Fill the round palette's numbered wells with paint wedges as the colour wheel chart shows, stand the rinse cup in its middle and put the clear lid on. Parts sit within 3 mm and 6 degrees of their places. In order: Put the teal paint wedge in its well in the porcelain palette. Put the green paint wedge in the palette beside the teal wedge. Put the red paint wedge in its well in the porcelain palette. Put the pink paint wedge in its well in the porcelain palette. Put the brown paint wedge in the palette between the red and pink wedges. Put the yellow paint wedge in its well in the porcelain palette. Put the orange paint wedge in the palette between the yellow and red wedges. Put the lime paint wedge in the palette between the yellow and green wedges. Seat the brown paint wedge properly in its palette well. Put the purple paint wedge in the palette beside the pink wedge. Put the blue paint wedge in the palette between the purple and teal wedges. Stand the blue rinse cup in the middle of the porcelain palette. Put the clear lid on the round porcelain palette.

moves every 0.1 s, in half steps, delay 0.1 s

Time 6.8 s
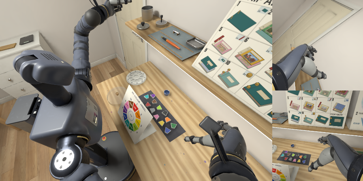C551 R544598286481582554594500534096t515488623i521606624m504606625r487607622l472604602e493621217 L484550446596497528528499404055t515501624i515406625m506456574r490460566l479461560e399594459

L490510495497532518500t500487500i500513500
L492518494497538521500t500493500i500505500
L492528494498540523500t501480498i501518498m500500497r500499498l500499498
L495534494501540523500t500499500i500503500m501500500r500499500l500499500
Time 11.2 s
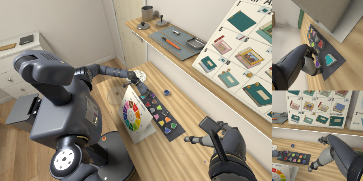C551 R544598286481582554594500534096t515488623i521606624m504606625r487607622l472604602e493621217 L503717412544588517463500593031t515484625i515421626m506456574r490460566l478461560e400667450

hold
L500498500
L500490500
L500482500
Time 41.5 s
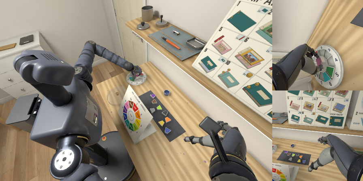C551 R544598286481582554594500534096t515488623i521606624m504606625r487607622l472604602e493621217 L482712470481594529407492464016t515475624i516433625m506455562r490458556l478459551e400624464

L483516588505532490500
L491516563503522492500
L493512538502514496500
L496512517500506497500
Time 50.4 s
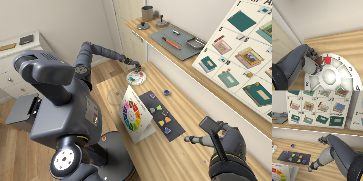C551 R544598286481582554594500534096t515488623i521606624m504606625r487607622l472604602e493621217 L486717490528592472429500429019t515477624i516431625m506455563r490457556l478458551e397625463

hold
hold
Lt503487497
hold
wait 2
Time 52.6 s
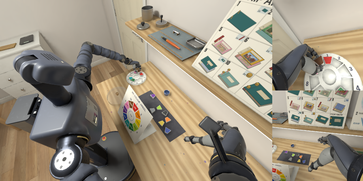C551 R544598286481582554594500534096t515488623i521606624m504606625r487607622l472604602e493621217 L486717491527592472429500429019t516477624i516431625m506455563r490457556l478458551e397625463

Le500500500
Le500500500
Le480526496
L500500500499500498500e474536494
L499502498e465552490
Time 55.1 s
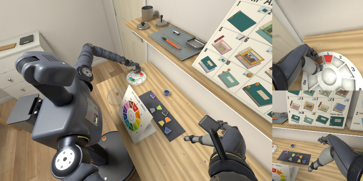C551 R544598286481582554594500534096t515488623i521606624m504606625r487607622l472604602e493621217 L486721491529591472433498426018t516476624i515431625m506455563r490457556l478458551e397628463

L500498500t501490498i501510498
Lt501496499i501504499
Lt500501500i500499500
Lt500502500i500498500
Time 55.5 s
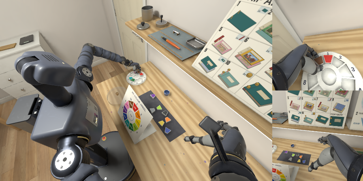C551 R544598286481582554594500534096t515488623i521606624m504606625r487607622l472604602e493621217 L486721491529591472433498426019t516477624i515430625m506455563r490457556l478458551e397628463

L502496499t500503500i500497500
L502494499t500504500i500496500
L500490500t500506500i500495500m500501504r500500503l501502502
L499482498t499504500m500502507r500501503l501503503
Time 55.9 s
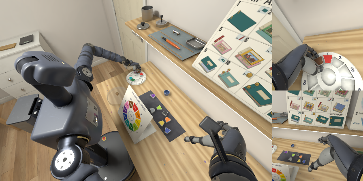C551 R544598286481582554594500534096t515488623i521606624m504606625r487607622l472604602e493621217 L486721491529592472433499426025t516481624i515426625m506455563r490457556l478458551e397628463

L501470486497504500500m500502507r500502507l500502505
L503458466496510498500i500499500m500500506r500500504
L506456437494522492500t500501500m500499504r500500503l500500503
L507460407489532491500m500499503r500500502
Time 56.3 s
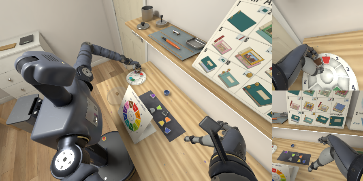C551 R544598286481582554594500534096t515488623i521606624m504606625r487607622l472604602e493621217 L486715487529591470430498428029t515484624i515423625m506458571r490459562l478461556e395624463

L506468381485538492500r500500502l501500502
L508474367484544493500r500500502
L511480362484546493500r500500502l501500502
L516482362484546493500
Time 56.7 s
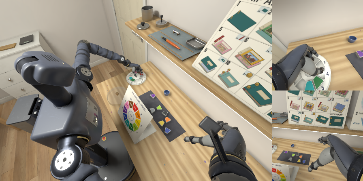C551 R544598286481582554594500534096t515488623i521606624m504606625r487607622l472604602e493621217 L488708463524586454414497449030t515484624i515423625m506457574r490459564l479461558e391620462

L522486366485546495500r500501501l500500501
L530490369487546498500
L541494376490546498500
L549500382492544497500
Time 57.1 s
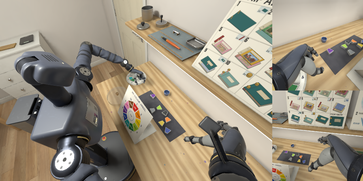C551 R544598286481582554594500534096t515488623i521606624m504606625r487607622l472604602e493621217 L492704434509580440402497482030t515484624i515423625m506457574r490460566l479461560e396625463

L557504385493544495500
L563506389496542495500e596556489
L561508390499542496500
L561508393503542495500
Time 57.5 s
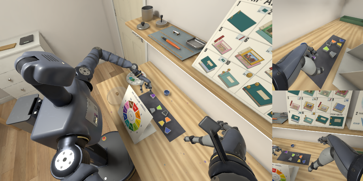C551 R544598286481582554594500534096t515488623i521606624m504606625r487607622l472604602e493621217 L504705409490577436401500514030t515484624i515423625m506457574r490460566l478461560e414638462

L554510391506542495500
L548510390510540494500
L543510390512540492500e606520449
L538508391513540491500
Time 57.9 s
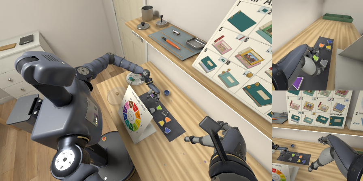C551 R544598286481582554594500534096t515488623i521606624m504606625r487607622l472604602e493621217 L516707383473581447412502548030t515484624i515423625m506457574r490460566l478461560e443649452

L535514391517540489500
L531522392518538487500
L530528403515534487500e583510421
L528532418512530487500
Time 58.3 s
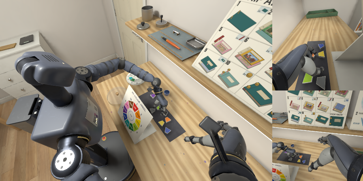C551 R544598286481582554594500534096t515488623i521606624m504606625r487607622l472604602e493621217 L523711363466587464428501570030t515484624i515423625m506457574r490460566l478461560e459652440

L523528444508522491500
L514520467505512493500
L507510486
hold
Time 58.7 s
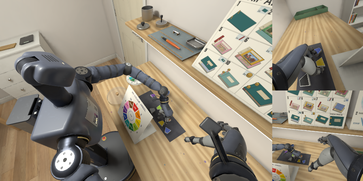C551 R544598286481582554594500534096t515488623i521606624m504606625r487607622l472604602e493621217 L528717350467591476441500581030t515484624i515423625m506457574r490460566l478461560e469654427

L499500498500500500500
hold
L500502500t500496500i500503500
L501516504t500489500i500511500
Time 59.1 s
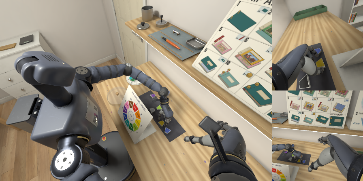C551 R544598286481582554594500534096t515488623i521606624m504606625r487607622l472604602e493621217 L528717350468592476441500581030t515484624i515423625m506457574r490460566l478461560e470654427

L500528506t500496500i500504500
L498526504t500499500i500501500
L498516501t500497500i500504500
L500508500t500496500i500504500
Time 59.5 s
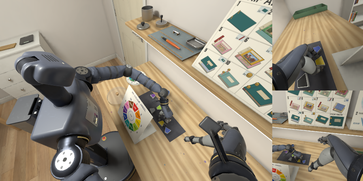C551 R544598286481582554594500534096t515488623i521606624m504606625r487607622l472604602e493621217 L528722350467592476441500581021t515478624i515428625m506457574r490460566l478461560e469657426

L500504500t500495500i500499500
Lt500498499i500502499
L500498500t500494499i501507499m500500498r500500498l501499498
L500488500t500496499i500506499m500500497r500500497
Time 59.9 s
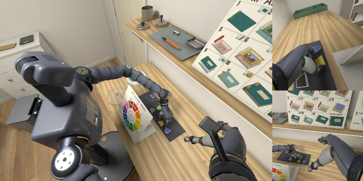C551 R544598286481582554594500534096t515488623i521606624m504606625r487607622l472604602e493621217 L528723350468592476441500581017t515475624i515431625m507457573r490460565l479461559e469657425

L500474503t500495499m500500497r500500497l501500497
L496456514501494502500t500494499i500505499m500500497r500500497l500500498
L491444529501488502500m500500497r500500497l500500498e488458544
L483444554503474503500i501506499m500500497r500500497l500500498
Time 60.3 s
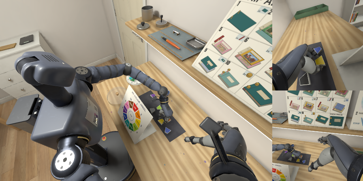C551 R544598286481582554594500534096t515488623i521606624m504606625r487607622l472604602e493621217 L528716352468592476439499579016t515475624i515431625m507456570r490460562l479460556e469655428

L475454579505462506500t501493499m500500497r500499498l500499498
L465470601504452507500i501507499m500500497r500499498l500499498
L461482612502448509500t501491498i501508498r500499498l500499498
L460488619501446510500i501510498m500499498r500499498l500499498e403460575
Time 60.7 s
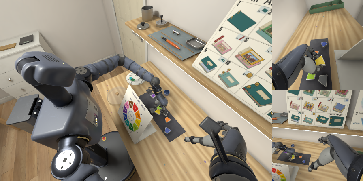C551 R544598286481582554594500534096t515488623i521606624m504606625r487607622l472604602e493621217 L521707373473591468416494553015t515474624i515432625m507456566r490459559l478459553e452643449

L462488619501446507500t501489497i502511497m500499498r500499498l500499498e401460563
L464490621502446506500t501488497i502512497m500499498e404464551
L464492621505448506500r500499498
L465494619504450505500
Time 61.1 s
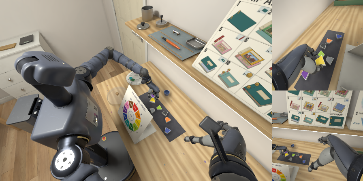C551 R544598286481582554594500534096t515488623i521606624m504606625r487607622l472604602e493621217 L514705396482590461403490520015t515474624i516432625m507455563r490458557l478458552e436636458

L466498621505450503500
L465502622504452502500
L462504622504454499500
L456508621503454497500
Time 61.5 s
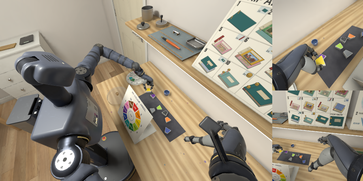C551 R544598286481582554594500534096t515488623i521606624m504606625r487607622l472604602e493621217 L506705422496591460402488484016t515474624i516432625m507455563r490457556l478458551e416631463

L454512621502456493500
L451518621502456490500
L450526619502458490500
L453532608503462492500
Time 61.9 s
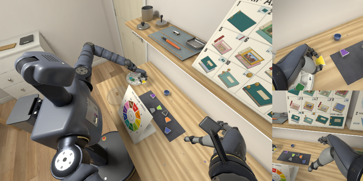C551 R544598286481582554594500534096t515488623i521606624m504606625r487607622l472604602e493621217 L495709451516592463414495449016t515474624i516432625m507455563r490457556l478458551e396625463

L461534593503468492500
L472528566503478495500
L484520540503486497500
L494514518503492497500
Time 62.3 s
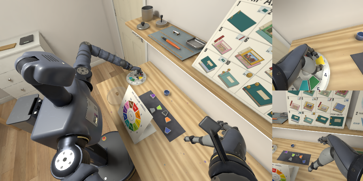C551 R544598286481582554594500534096t515488623i521606624m504606625r487607622l472604602e493621217 L489715466526592469424499435016t515474624i516432625m507455563r490457556l478458551e393624463

L500512506
L500508500
hold
hold
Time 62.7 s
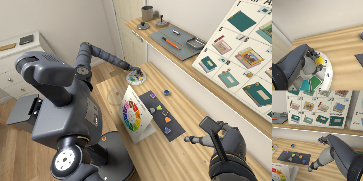C551 R544598286481582554594500534096t515488623i521606624m504606625r487607622l472604602e493621217 L489717467527592470425500434016t515474624i516432625m507455563r490457556l478458551e394625463

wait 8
Le501498502
hold
Le500498500
Le500500500
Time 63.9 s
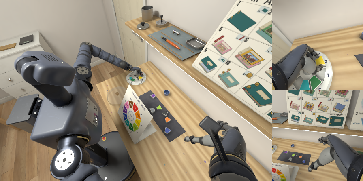C551 R544598286481582554594500534096t515488623i521606624m504606625r487607622l472604602e493621217 L489717467527592470425500433016t515474624i516432625m507455563r490457556l478458551e394624463

Le500500500
Le500500500
Le500500500
Le500500500
Le500500500
Le500500500
Le500500500
Le500498500
Le500498500
Le500500500
Le500500500
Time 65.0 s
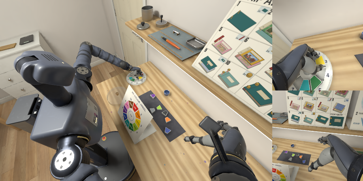C551 R544598286481582554594500534096t515488623i521606624m504606625r487607622l472604602e493621217 L489717467527592470425500434016t515474624i516432625m507455563r490457556l478458551e394624463

Le500500500
Le538458504
hold
Le549450505
hold
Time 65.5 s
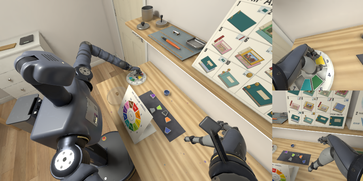C551 R544598286481582554594500534096t515488623i521606624m504606625r487607622l472604602e493621217 L487717469528592471427501432016t515474624i516432625m507455563r490457556l478458551e394622463

Le561452506
hold
Le569462504
Lt502488497i501512497
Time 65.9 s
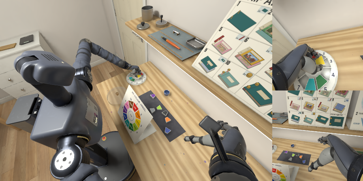C551 R544597286481582554594500534096t515488623i521606624m504606625r487607622l472604602e493621217 L486715472528592473428502431016t515474624i516432625m507455563r490457556l478458551e396618463

L520514467485506495500
L510514481478500487500
L502516493479496484500
L505514490483500486500
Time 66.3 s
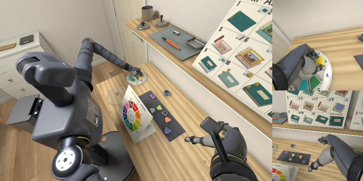C551 R544598286481582554594500534096t515488623i521606624m504606625r487607622l472604602e493621217 L489718467533587464427499432015t516474624i515432625m507455563r490457556l478458551e397623463

L497514500491500492500
L491510511496498495500
L489508509499498498500
Re505506509 L498502501501500502500
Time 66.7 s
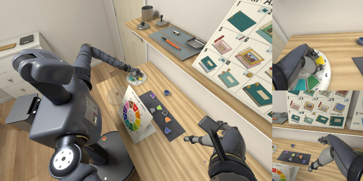C551 R544598286481582554594500534096t515488623i521606624m504606625r487607622l472604602e492620216 L489720467537583458427499432015t516474624i515432625m507455563r490457556l478458551e393629462

L504500499507500505500e528470508
L503498503508498506500e531464508
L501496502508500506500e521474503
L502498499511500509500e520478504
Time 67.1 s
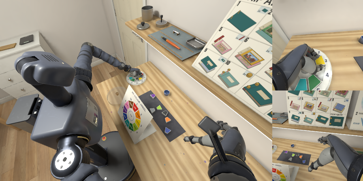C551 R544598286481582554594500534096t515488623i521606624m504606625r487607622l472604602e493621217 L488721468535585461427499431016t516474624i515433625m507455563r490457556l478458551e396625463

Re497494500 L502502496515500514500
L502504496513500512500t500487497
L503504497
L502502499501500502500
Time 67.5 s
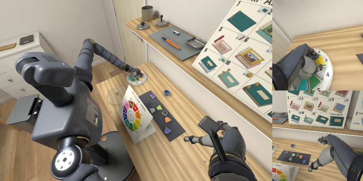C551 R544597286481582554594500534096t515488623i521606624m504606625r487607622l472604602e493621217 L488721468528591470427499431016t516474624i515433625m507455563r490457556l478458551e403619464

hold
hold
L500496500
L500488500
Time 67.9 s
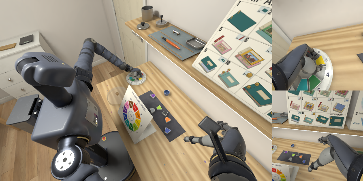C551 R544597286481582554594500534096t515488623i521606624m504606625r487607622l472604602e493621217 L489721468528591470427499431016t516474624i515433625m507455563r490457556l478458551e404619464

L502484499
L500484500
hold
hold
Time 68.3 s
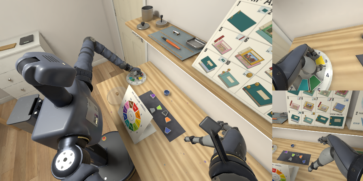C551 R544598286481582554594500534096t515488623i521606624m504606625r487607622l472604602e493621217 L489718468527591470427499431016t516474624i515433625m507455563r490457556l478458551e404616464

L499500498
hold
hold
L501502502492504494500
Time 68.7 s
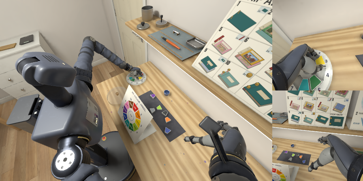C551 R544598286481582554594500534096t515488623i521606624m504606625r487607622l472604602e493621217 L489718467527591470427499431016t516474624i515433625m507455563r490457556l478458551e404615464

L503506500485508486500
L502514499484506485500
L498516501488502489500e469550498
L494510505493500495500
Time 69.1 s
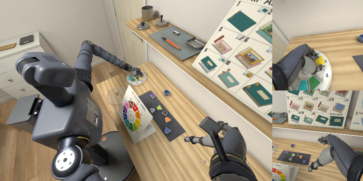C551 R544598286481582554594500534096t515488623i521606624m504606625r487607622l472604602e493621217 L489719467533586462425499434016t516474624i515433625m507455563r490457556l478458551e397624463

L492504506t499488497
Re504506505 L497502500504500502500
L500502500509500508500
Re505500503 L504498502511500509500e528468508
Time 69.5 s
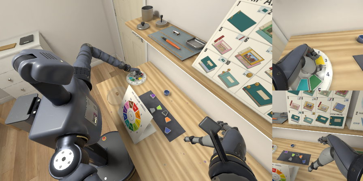C551 R544598286481582554594500534096t515488623i521606624m504606625r487607622l472604602e493622217 L488720468533586461425499434015t514474624i515433625m507455563r490457556l478458551e396625463

L504500499512500511500
L502500496516500513500
L502504496515500511500
hold
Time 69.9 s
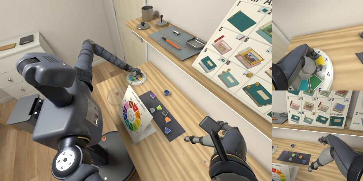C551 R544597286481582554594500534096t515488623i521606624m504606625r487607622l472604602e493621217 L488721468526592470425499434016t515475624i515433625m507455563r490457556l478458551e404619464

hold
hold
Lt501487497i502510498
L500498500t500494499i501505499
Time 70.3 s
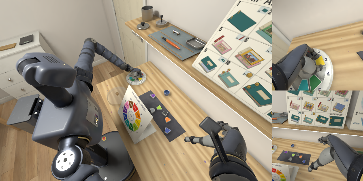C551 R544598286481582554594500534096t515488623i521606624m504606625r487607622l472604602e493621217 L489721468525592471425499434016t515475624i515433625m507455563r490457556l478458551e404618464

Lt500501500i499500500
Lt500502500i500499500
Lt500503500i500497500
L500498500t500503500i500496500
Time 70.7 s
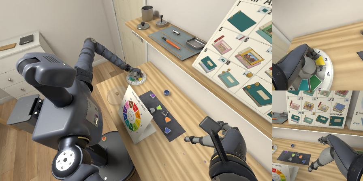C551 R544598286481582554594500534096t515488623i521606624m504606625r487607622l472604602e493621217 L489721468525592471425499434019t515477624i515432625m507455563r490457556l478458551e404618464

L500496500t500508500i500491500m500501503r500501502l500501502
L500490500i500492500m500501507r500501504l501502503
L500484497m500502507r500503505l501503504
L508472488500504497500m500500506r500501506l501501505
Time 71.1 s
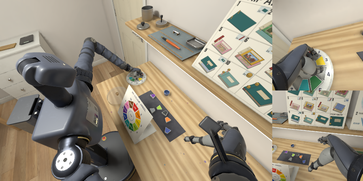C551 R544598286481582554594500534096t515488623i521606624m504606625r487607622l472604602e493621217 L489720468525592471425499434030t515484624i515423625m507456568r490459559l478460554e404616464

L516462476502510490500i500499500m500500504
L531462453504520480500r500499503l500500503
L547472431504528471500m499500502r500500502
L556486415501534465500r500500502
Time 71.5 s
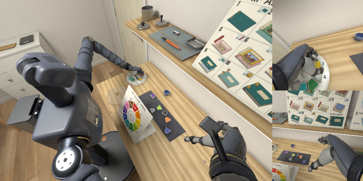C551 R544598286481582554594500534096t515488623i521606624m504606625r487607622l472604602e493621217 L494712460531590470419509443031t515485624i515421625m507457573r490459564l479461558e398621463

L564494406499540459500m500500501l500500501
L569498399499544462500
L568498397497546469500
L561498406497544481500
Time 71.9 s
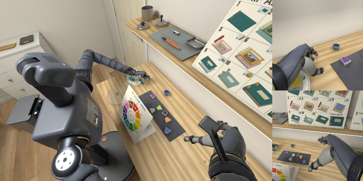C551 R544597286481582554594500534096t515488623i521606624m504606625r487607622l472604602e493621217 L506711442543581461411530465031t515485624i515421625m506457574r490459566l478461559e394643461

L550502417499540493500
L544500425502538499500
L540502424503540503500e575510496
L539502422505540509500
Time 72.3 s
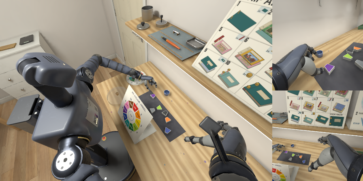C551 R544598286481582554594500534096t515488623i521606624m504606625r487607622l472604602e493621217 L518710423535578448407537493031t515485624i515421625m506457574r490459566l478461560e408651459

L539502417508542512500
L545500401512546514500
L549500385515550514500
L546500379517550514500
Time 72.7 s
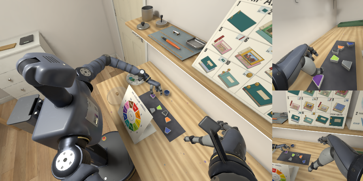C551 R544598286481582554594500534096t515488623i521606624m504606625r487607622l472604602e493621217 L526711404511582444408529525031t515485624i515421625m506457574r490459566l478461560e428652457

L542500380517546514500
L538504381516540513500
L535510384515534511500
L528516392518532508500
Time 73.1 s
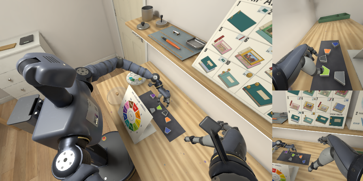C551 R544598286481582554594500534096t515488623i521606624m504606625r487607622l472604602e493621217 L535712378484588455420515558031t515485624i515421625m506457574r490459566l478461560e455651444

L523520404519530507500
L517520430515522505500
L510516457511514504500
L504508480
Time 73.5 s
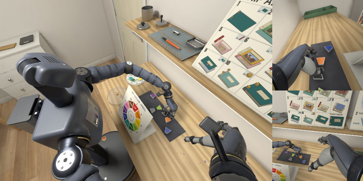C551 R544598285481582554594500534096t515488623i521606624m504606625r487607622l472604602e493621217 L540717358469591472435501576031t515485624i515421625m506457574r490459566l478461560e474651424

hold
hold
hold
L498518501t500496500i500503500
